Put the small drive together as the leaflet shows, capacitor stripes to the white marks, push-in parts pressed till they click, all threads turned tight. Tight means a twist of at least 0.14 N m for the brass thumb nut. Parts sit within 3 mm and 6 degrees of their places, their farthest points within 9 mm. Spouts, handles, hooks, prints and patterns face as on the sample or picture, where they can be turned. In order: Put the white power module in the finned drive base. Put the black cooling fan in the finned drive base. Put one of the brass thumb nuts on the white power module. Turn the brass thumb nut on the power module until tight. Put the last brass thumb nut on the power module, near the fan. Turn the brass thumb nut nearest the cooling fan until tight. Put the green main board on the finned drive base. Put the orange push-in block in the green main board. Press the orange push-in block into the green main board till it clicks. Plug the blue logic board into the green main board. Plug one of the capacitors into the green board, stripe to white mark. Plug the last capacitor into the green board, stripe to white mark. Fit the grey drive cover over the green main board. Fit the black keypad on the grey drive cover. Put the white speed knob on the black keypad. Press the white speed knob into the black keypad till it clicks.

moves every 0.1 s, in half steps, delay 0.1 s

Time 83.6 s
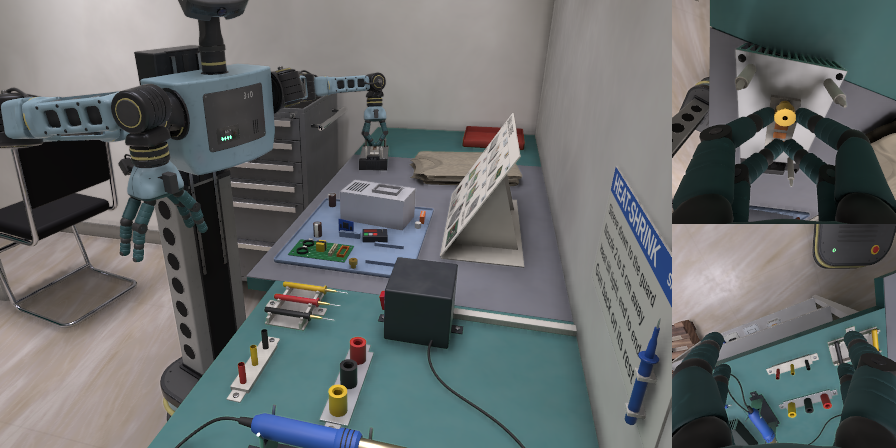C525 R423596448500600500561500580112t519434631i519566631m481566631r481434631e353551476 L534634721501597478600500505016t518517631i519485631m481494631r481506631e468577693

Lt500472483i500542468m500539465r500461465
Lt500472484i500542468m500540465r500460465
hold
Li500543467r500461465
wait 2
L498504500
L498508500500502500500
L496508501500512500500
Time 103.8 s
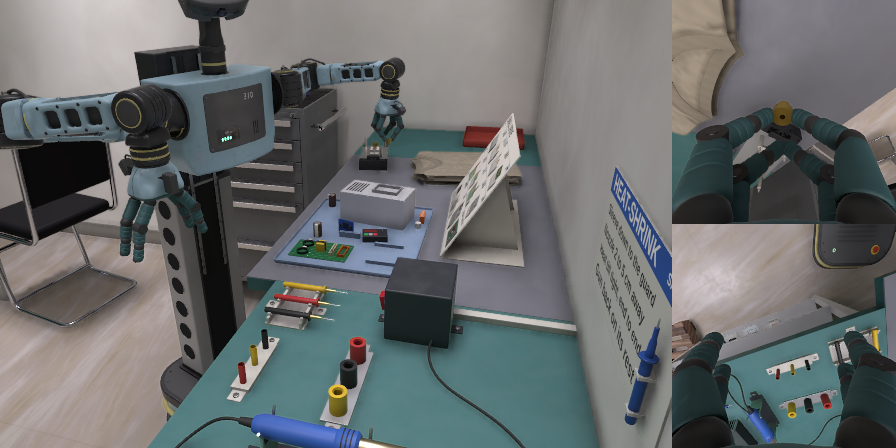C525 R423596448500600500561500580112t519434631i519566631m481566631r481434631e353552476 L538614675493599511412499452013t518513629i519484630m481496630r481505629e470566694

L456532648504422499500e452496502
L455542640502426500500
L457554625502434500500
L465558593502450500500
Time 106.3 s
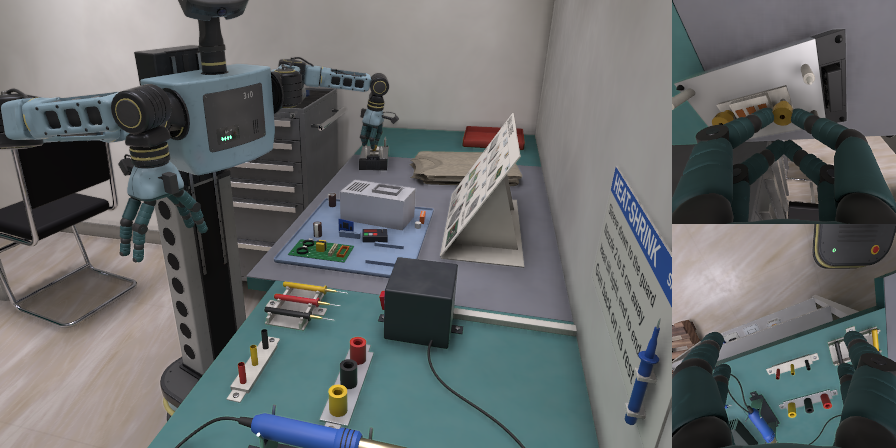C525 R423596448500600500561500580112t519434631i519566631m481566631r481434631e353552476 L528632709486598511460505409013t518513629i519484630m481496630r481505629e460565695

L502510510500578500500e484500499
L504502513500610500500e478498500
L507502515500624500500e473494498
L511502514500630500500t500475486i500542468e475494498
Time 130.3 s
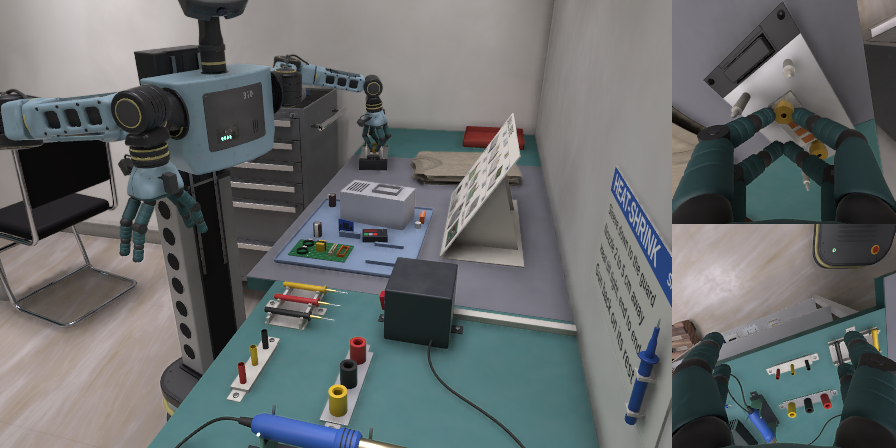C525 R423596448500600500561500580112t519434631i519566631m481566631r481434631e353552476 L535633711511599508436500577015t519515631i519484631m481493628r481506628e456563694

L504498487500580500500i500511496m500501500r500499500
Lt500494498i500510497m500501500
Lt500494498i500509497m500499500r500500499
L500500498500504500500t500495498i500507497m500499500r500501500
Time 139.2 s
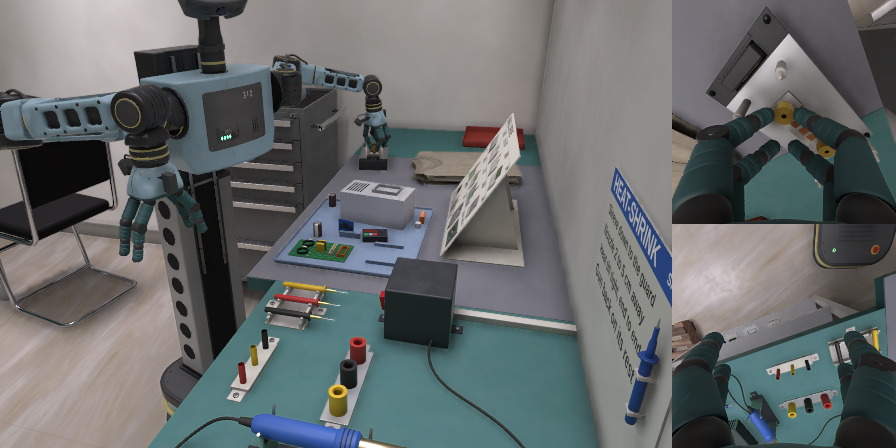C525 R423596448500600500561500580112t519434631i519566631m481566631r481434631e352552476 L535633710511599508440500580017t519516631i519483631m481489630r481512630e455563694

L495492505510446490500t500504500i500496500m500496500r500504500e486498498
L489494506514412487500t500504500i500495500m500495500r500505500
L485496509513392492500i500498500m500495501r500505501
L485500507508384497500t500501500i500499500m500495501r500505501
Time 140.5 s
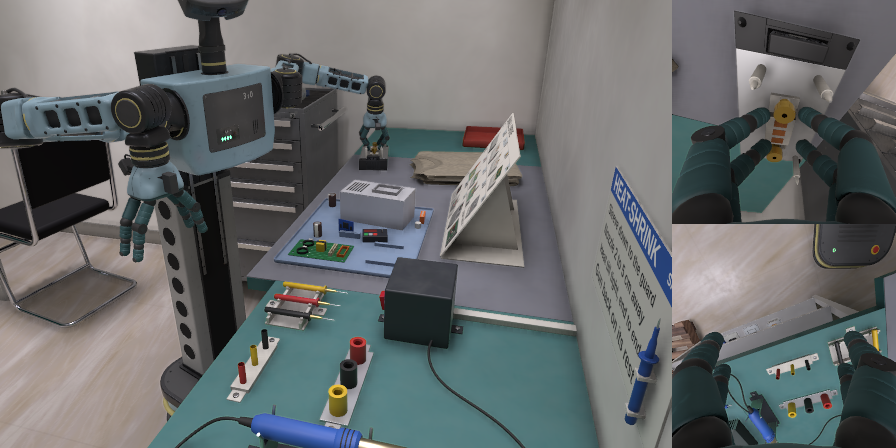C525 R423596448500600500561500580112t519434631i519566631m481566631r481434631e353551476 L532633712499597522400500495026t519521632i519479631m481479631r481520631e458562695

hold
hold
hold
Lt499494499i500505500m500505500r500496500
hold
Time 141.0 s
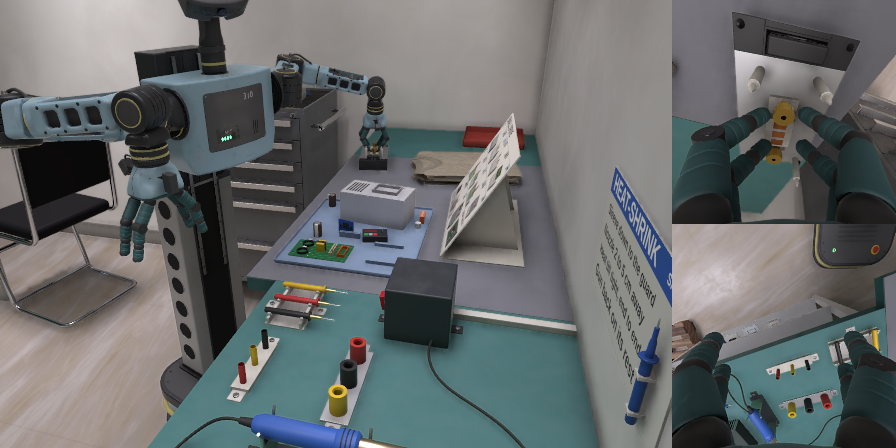C525 R423596448500600500561500580112t519434631i519566631m481566631r481434631e353551476 L532633712499597523400500495026t519521632i519479631m481479631r481520631e458562695

Lt500494500m500505500r500496500
Lt500498500i500505500m500505500r500496500
Lt500501500i500499500m500505500r500496500
Lm500505500r500496500
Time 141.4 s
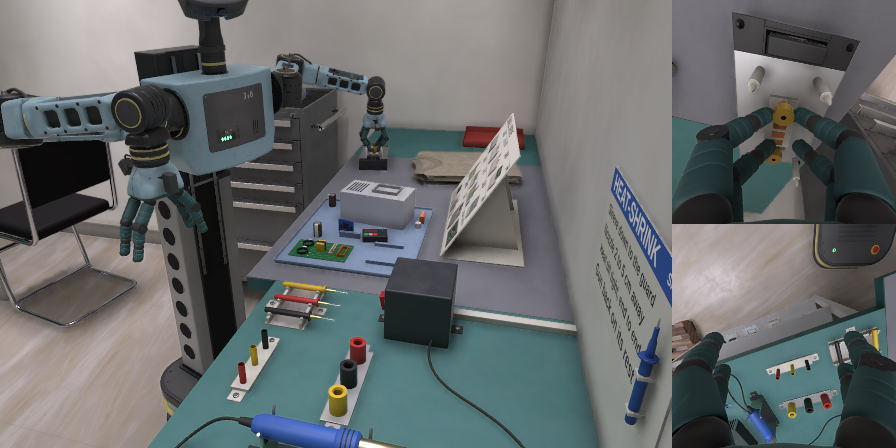C525 R423596448500600500561500580112t519434631i519566631m481566631r481434631e353551476 L532633712499597522400500495017t519516631i519483631m481485631r481516631e458562695

Lm500505500r500496500
Lm500505500r500496500
Li500501500m500505500r500496500
Lm500505500r500496500
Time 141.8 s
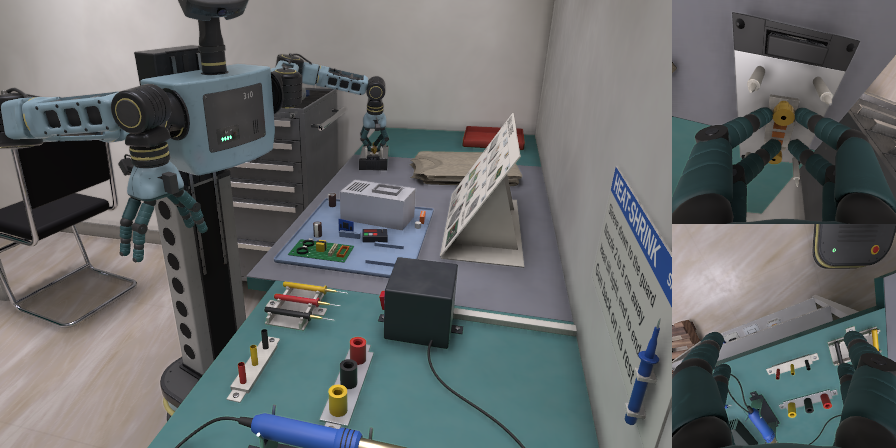C525 R423596448500600500561500580112t519434631i519566631m481566631r481434631e353551476 L532633712499597522400500495020t518518631i519482631m481490631r481512631e458562695

Lm500504500r500496500
Lr500496500
Lt500499500i500502500r500499500
Lt500487495i500519492m500519490r500483491
Lt500476488i500535480m500533476r500468477
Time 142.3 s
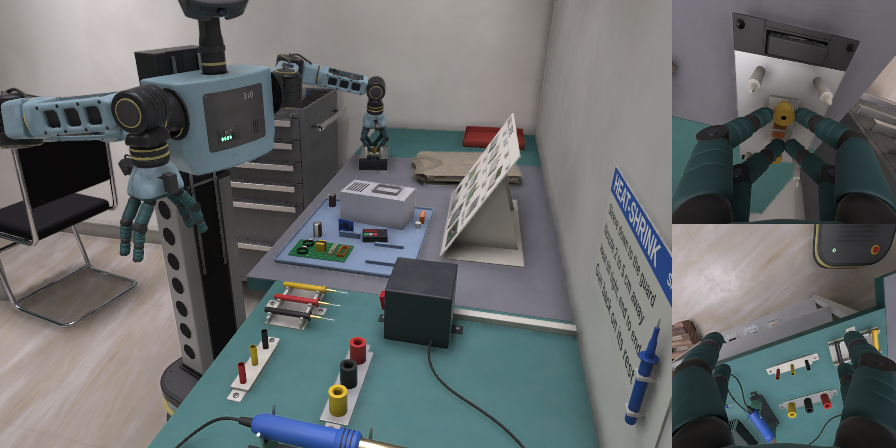C525 R423596448500600500561500580112t519434631i519566631m481566631r481434631e353551476 L532633712499597522400500495018t518517631i519483631m481494632r481508631e458562695

Lt500470482i500543468m500540463r500460465
Li500542469
Lm500539464
Lt500472484m500539465r500461467
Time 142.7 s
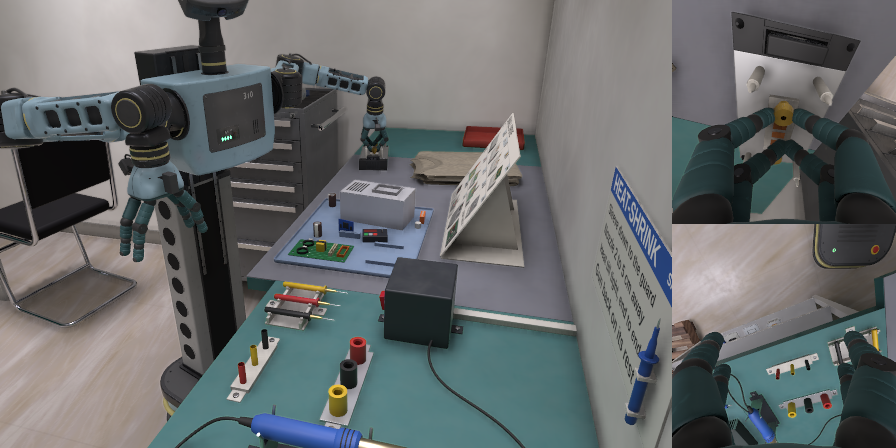C525 R423596448500600500561500580112t519434631i519566631m481566631r481434631e353551476 L532634712499597523400500495013t518514630i519485630m481497630r481506630e458562695

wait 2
L500504500
L500510502
L502510502500512500500
L502508502500524500500
L504508501500534500500
L504508501500536500500
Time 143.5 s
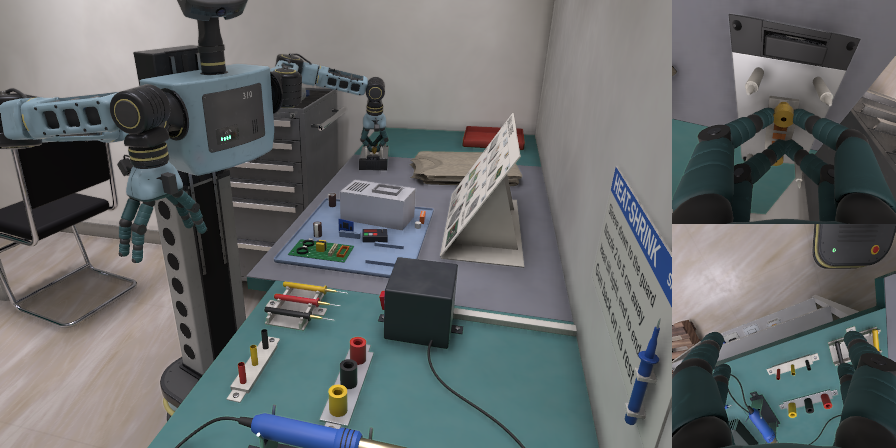C525 R423596448500600500561500580112t519434631i519566631m481566631r481434631e353551476 L532634712501597522400500502012t518514630i519485630m481497630r481506630e457562694

L504508501500528500500
hold
hold
hold
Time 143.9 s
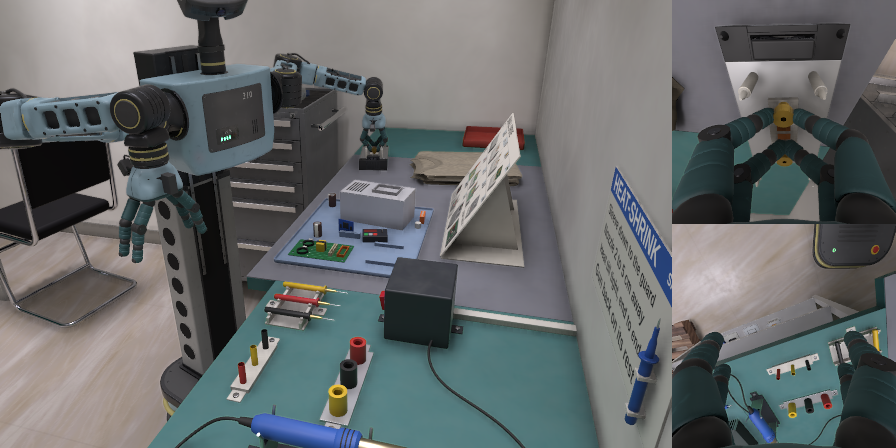C525 R423596448500600500561500580112t519434631i519566631m481566631r481434631e353551476 L532634712504597522401501516012t518514629i519485630m481497630r481506630e457562694

hold
L502506502500512500500
L504506499500522500500
L504506499500530500500
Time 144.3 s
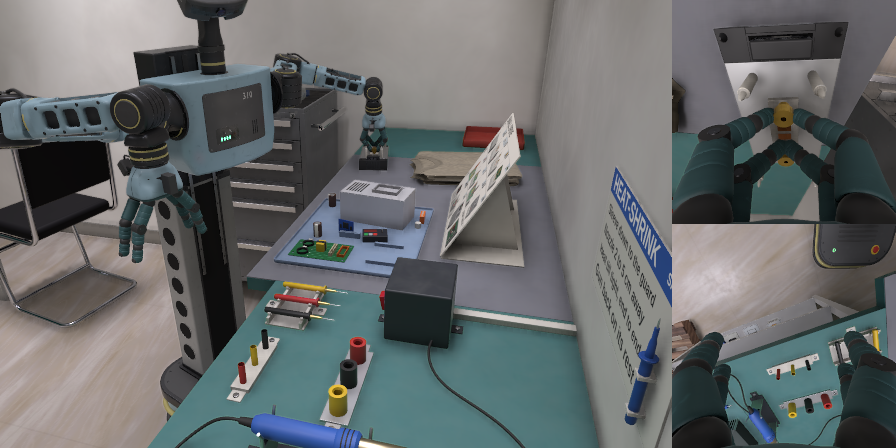C525 R423596448500600500561500580112t519434631i519566631m481566631r481434631e353551476 L532634712505598522402501519012t518514629i519485630m481497630r481506630e456562694

L504508499502530502500
L504508499502522502500
hold
L502506502500506500500
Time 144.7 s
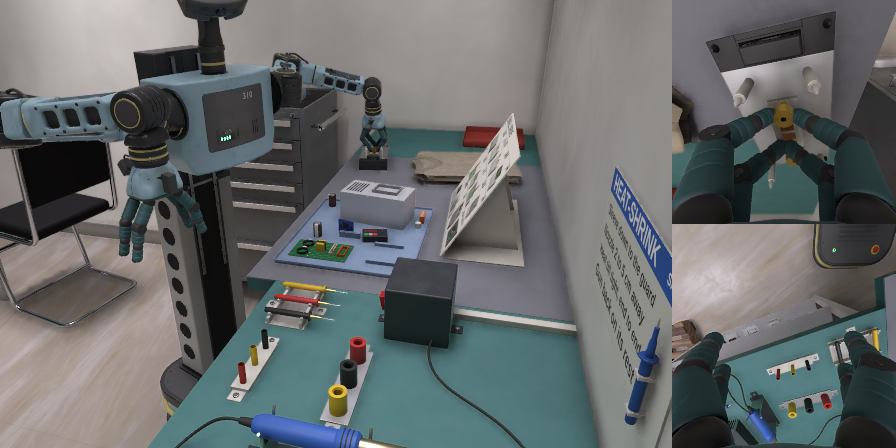C525 R422596448500600500561500580112t519434631i519566631m481566631r481434631e353551476 L533634712508597521406500533012t518514629i519485630m481497630r481506630e455561694

hold
hold
hold
L502508500500510500500
L502508500500520500500e492506499
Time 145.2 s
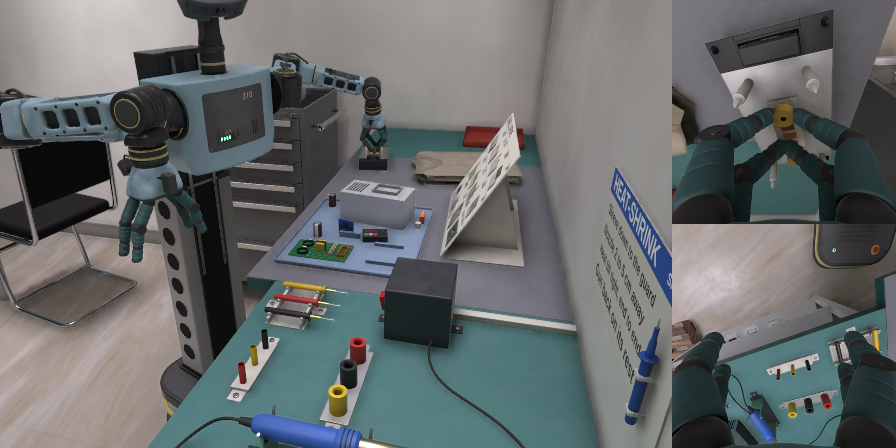C525 R422596448500600500561500580112t519434631i519566631m481566631r481434631e353551476 L533634712508597521406501534012t519514629i519485630m481497630r481506630e455561694

L504508499500528500500e492506499
L504506499500530500500e492504499
L504506499502524502500
hold
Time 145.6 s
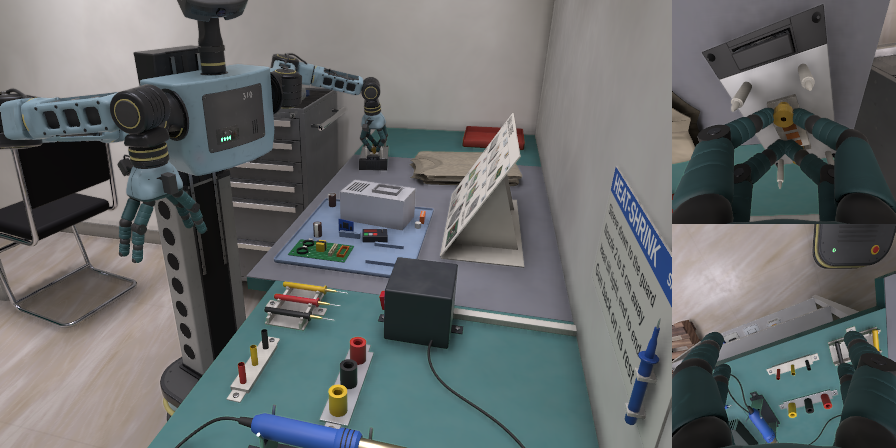C525 R423596448500600500561500580112t519434631i519566631m481566631r481434631e353551476 L534634712511597519411501546012t519514629i519485630m481497630r481506630e454562694

hold
hold
L500508500500502500500
hold
hold
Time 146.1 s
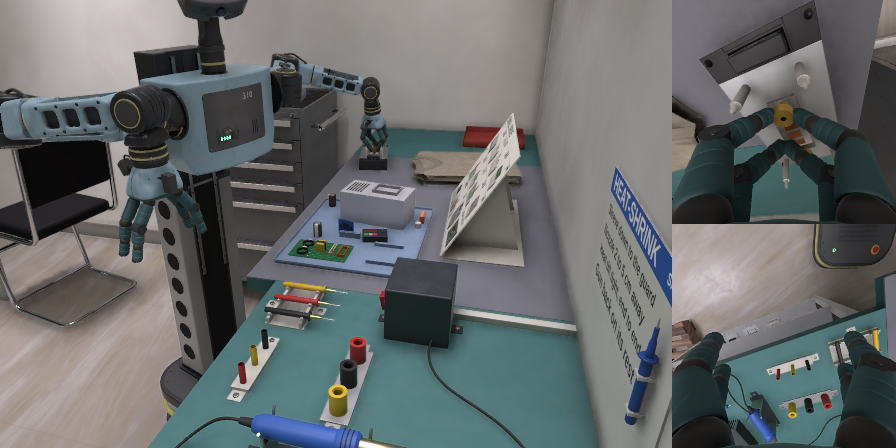C525 R423596448500600500561500580112t519434631i519566631m481566631r481434631e353551476 L534634712511597520413500550012t519514629i519485630m481497630r481506630e454561694

L502508500500510500500
L504508499500518500500t500473485i500542469
L504506497500526500500
L504506497500528500500
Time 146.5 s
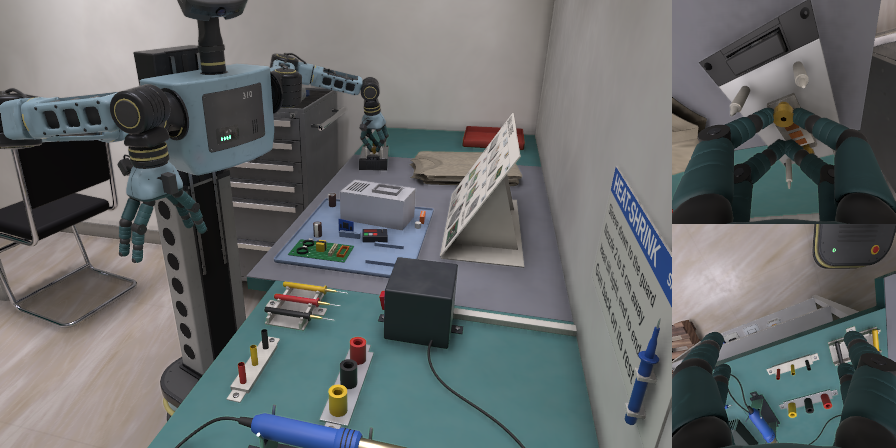C525 R423596448500600500561500580112t519434631i519566631m481566631r481434631e353551476 L534634712513597519416500554012t519514629i519485630m481497630r481506630e454561694

hold
hold
L502508500500506500500
hold
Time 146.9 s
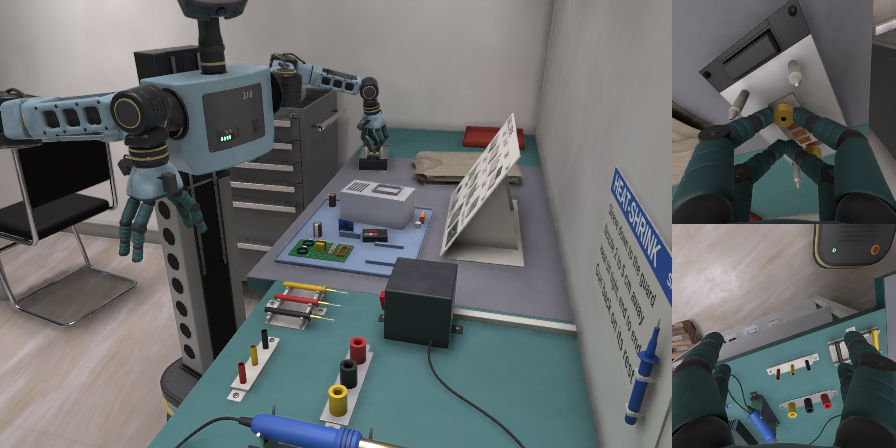C525 R423596448500600500561500580112t519434631i519566631m481566631r481434631e353551476 L534634711514597517421501562012t520514629i519485630m481497630r481506630e453561694

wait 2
L500504500t499486494i500524488m500523486r500477487
L500500500t499500500i500501500m500499500r500501500
Lt500502500i500498500m500498500r500502500
Lt500504500i500496500m500496500r500504500
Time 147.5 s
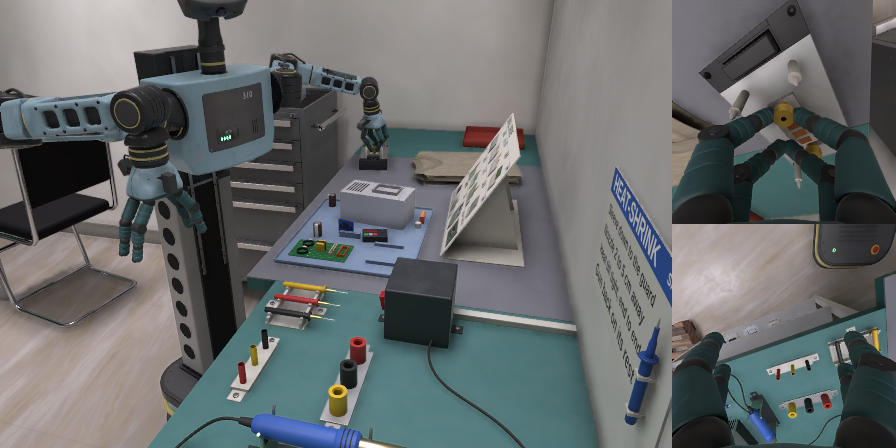C525 R423596448500600500561500580112t519434631i519566631m481566631r481434631e353551476 L534634711515597517422501563014t519515630i519484631m481496631r481507631e453561694

Lt500507501i500494500m500489500r500511500
Lt499509501i500494500m500486500r500511500
Lt499511502i500492500m500488500
L500502500t499509502i500493501
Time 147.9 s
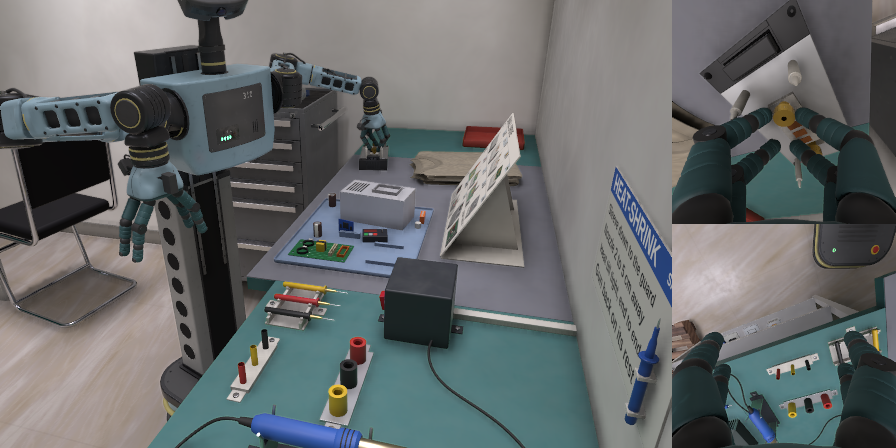C525 R423596448500600500561500580112t519434631i519566631m481566631r481434631e352551476 L534634711515597517422501563023t519519630i519480630m481487631r481516631e453561694

Lt500499501i500493501r500503500
Lt500495500m500498500
hold
Lt500497500i500495501
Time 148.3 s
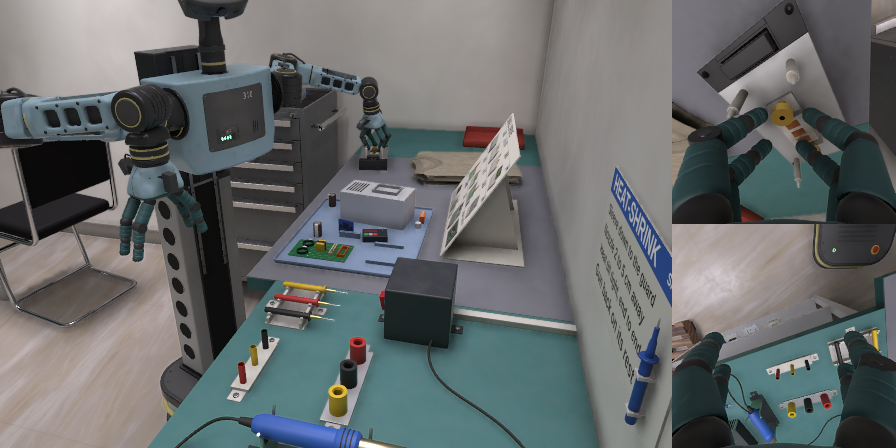C525 R423596448500600500561500580112t519434631i519566631m481566631r481434631e353551476 L534634712515597517422501563030t519523631i519477631m481479631r481521631e453561694

hold
L501496496i500495501
L503478493e500502500
L506454487500502500500t500505499i500489500m500494500r500506500
L516430465500506500500t500506500i500488500
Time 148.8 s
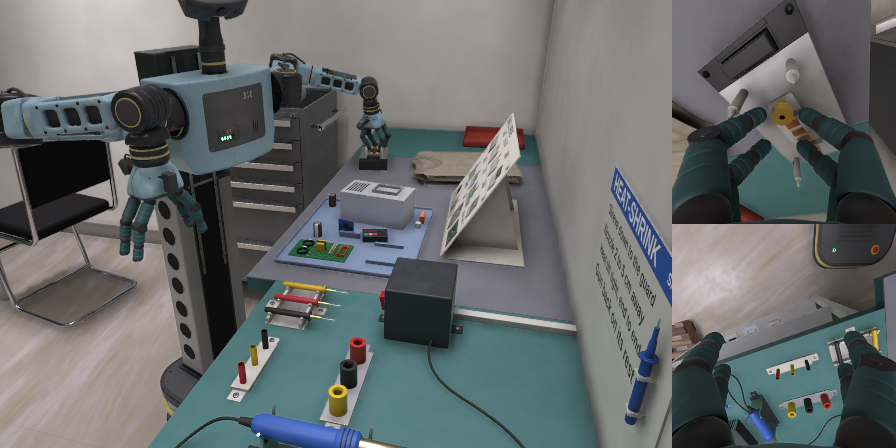C525 R423596448500600500561500580112t519434631i519566631m481566631r481434631e353551476 L534633712515597517422501563030t519521631i519475631m481479631r481521631e453561694

L528418438500510502500t500505500i500493499
L539422408500516502500i500504500
L547436384500520502500i500507500
L551450370498522502500e555494503
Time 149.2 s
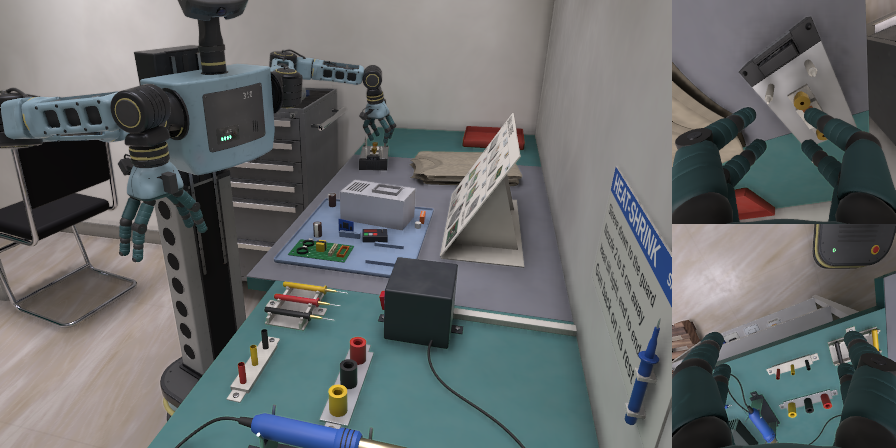C525 R423596448500600500561500580112t519434631i519566631m481566631r481434631e352551476 L539620701515597516426500567043t519527631i519468631m481473631r481527631e456558694

L549462362498522500500e565500501
L545470358498524500500e569508500
L540476355498524500500
L535480352498526500500
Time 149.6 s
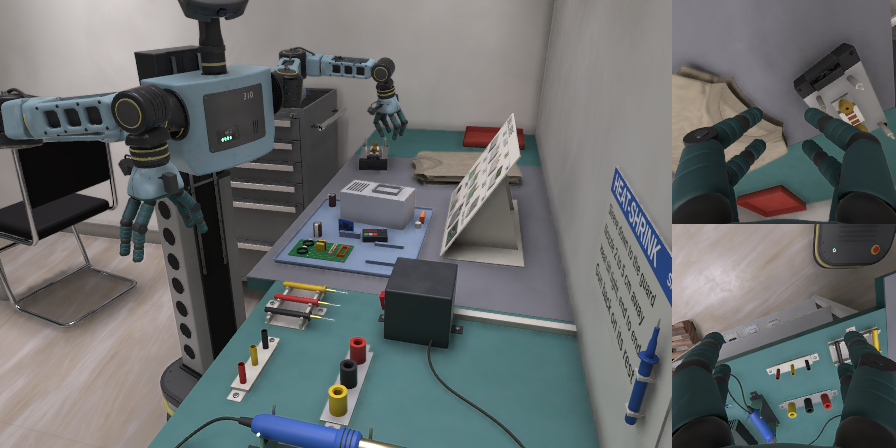C525 R423596448500600500561500580112t519434631i519566631m481566631r481434631e353551476 L547614680516598514435500576039t519527631i519472631m481473631r481527631e466558694

L531484351496526503500
L523488350496528503500
L517490349496528503500
L510494348498528500500
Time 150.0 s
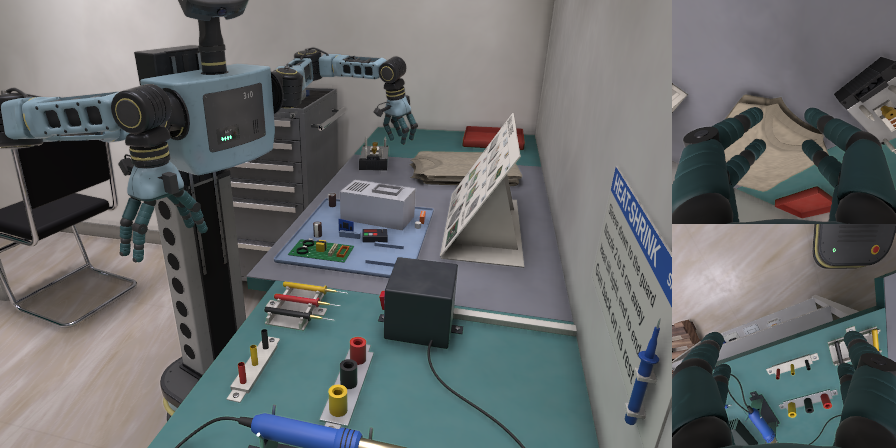C525 R423596448500600500561500580112t519434631i519566631m481566631r481434631e353551476 L551612656517598511446500584039t519527631i519472631m481473631r481527631e480559692

L502496347498528502500
L494498347498528500500
L486500348498528502500
L478504350496530503500
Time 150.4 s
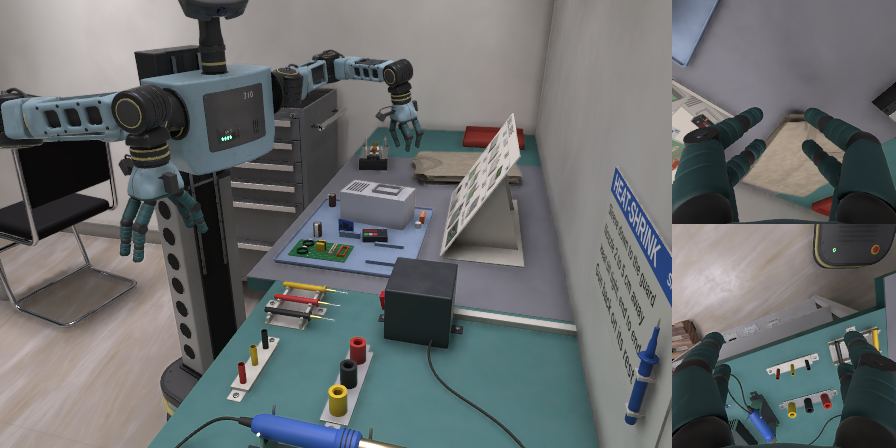C525 R423596448500600500561500580112t519434631i519566631m481566631r481434631e353551476 L552611631517598508460499592039t519527631i519472631m481473631r481527631e496561685

L470506351496530503500
L462508352496530503500
L455508354498528500500
L447510357498528502500e584522410
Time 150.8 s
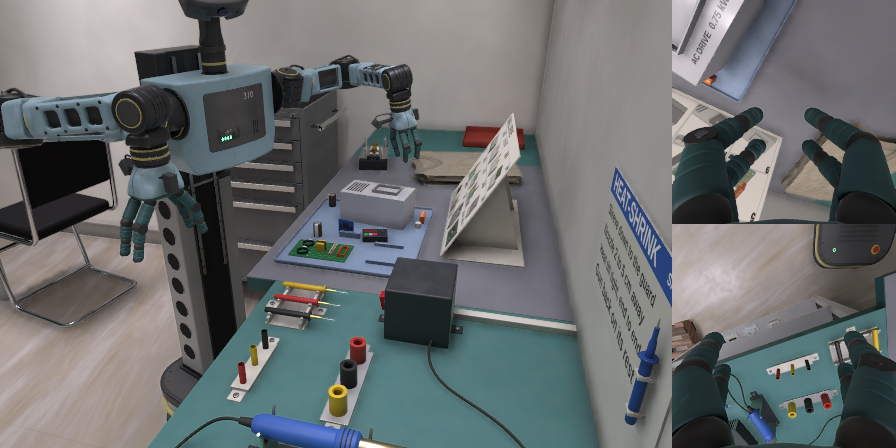C525 R423596448500600500561500580112t519434631i519566631m481566631r481434631e352551476 L547612607517598505475500597039t519527631i519472631m481473631r481527631e511565674

L439512360498528502500
L434514363498528502500
L426516367498528502500
L421518372498528502500
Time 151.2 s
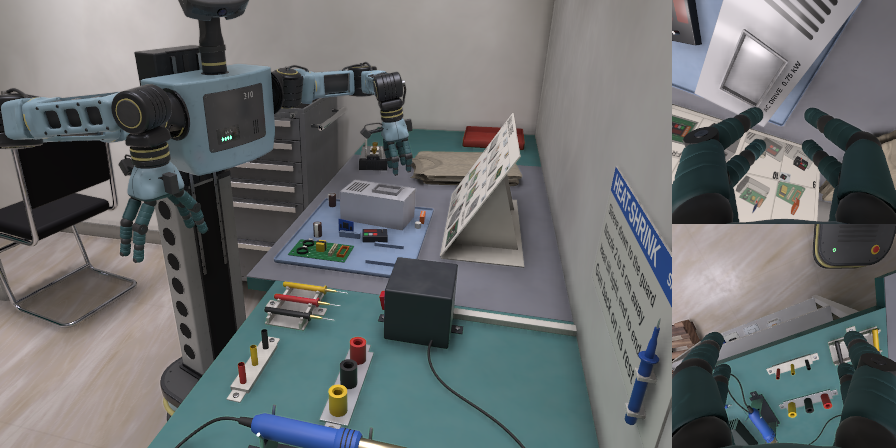C525 R423596448500600500561500580112t519434631i519566631m481566631r481434631e352551476 L538614585516599502490499599039t519527631i519472631m481473631r481527631e522569657

L414520375498528502500
L408522380498526502500
L403524383498526502500e525520374
L399524387498526502500e516514371
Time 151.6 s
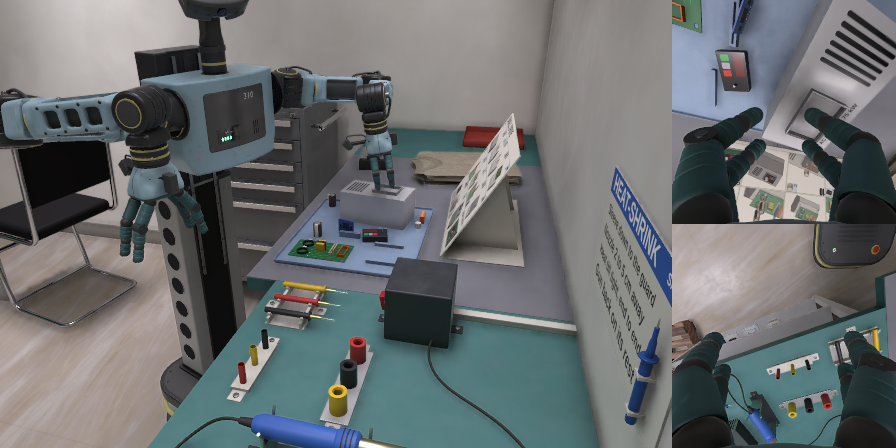C525 R423596448500600500561500580112t519434631i519566631m481566631r481434631e352551476 L524617565516599500505499600039t519527631i519472631m481473631r481527631e529573637

L396526392498526502500
L395530396498524502500
L391536399498524502500
L393542407498522502500
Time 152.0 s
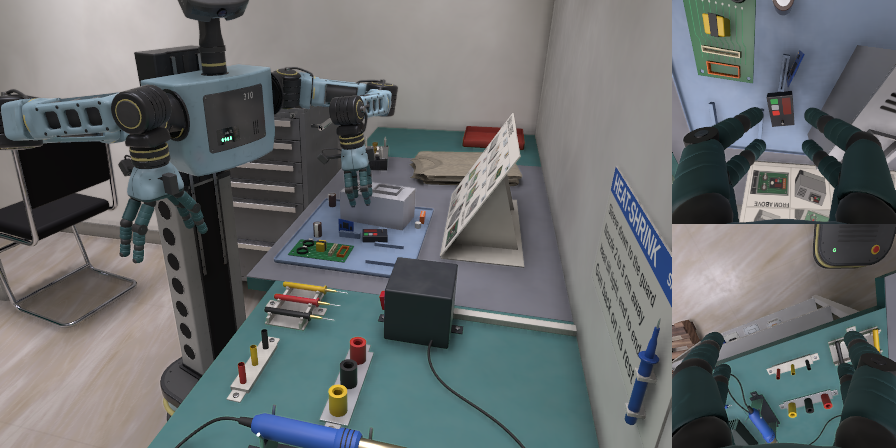C525 R423596448500600500561500580112t519434631i519566631m481566631r481434631e352552476 L508622547514599498518499598039t519527631i519472631m481473631r481527631e529575616

L398548416498520502500
L422550438498516502500
L449550462
L475536482
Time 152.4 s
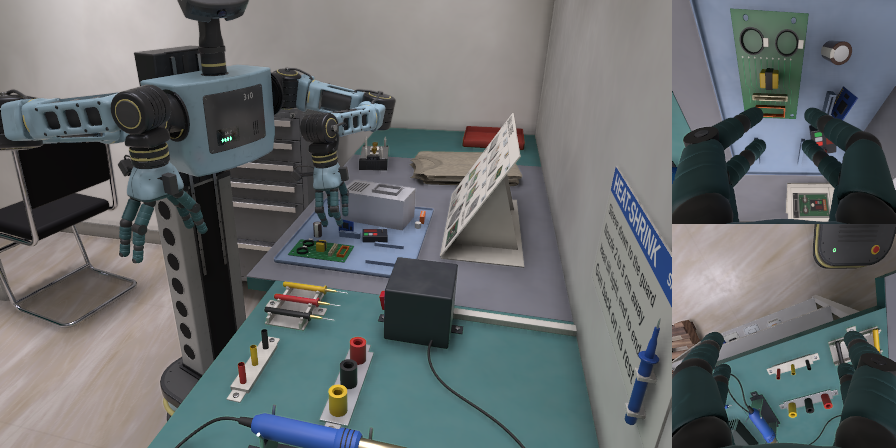C525 R423596447500600500561500580112t519434631i519566631m481566631r481434631e352552476 L493629534513599497528499596039t519527631i519472631m481473631r481527631e524580601

hold
hold
hold
hold
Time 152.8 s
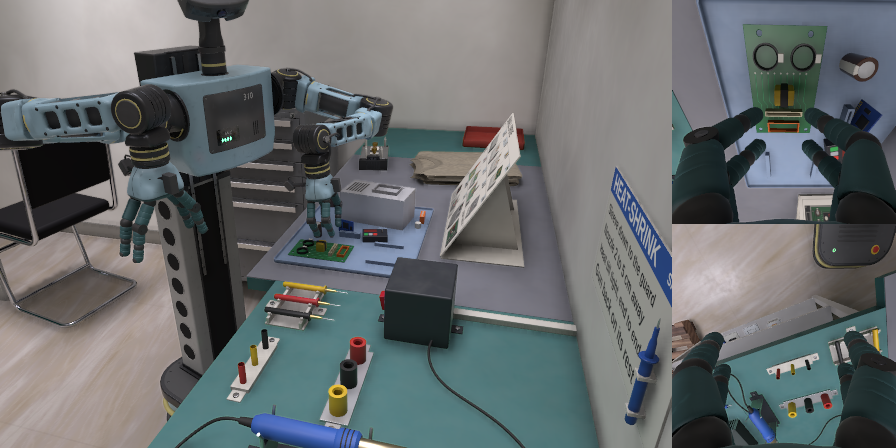C525 R423596448500600500561500580112t519434631i519566631m481566631r481434631e352552476 L491633533513599497530499595039t519527631i519472631m481473631r481527631e523581600

hold
L501500504
L501500506
hold
L501500506
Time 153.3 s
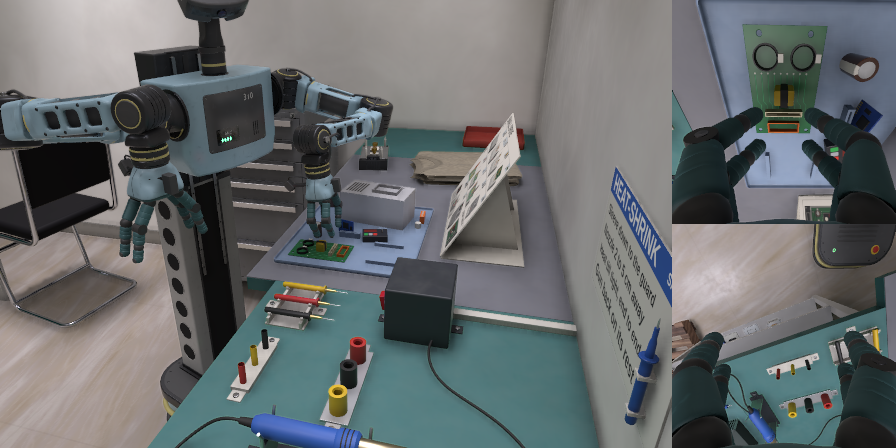C525 R423596448500600500561500580112t519434631i519566631m481566631r481434631e352552476 L491633533513599496530500595039t519527631i519472631m481473631r481527631e523581601

hold
hold
hold
L498520502498502500500
L498540500
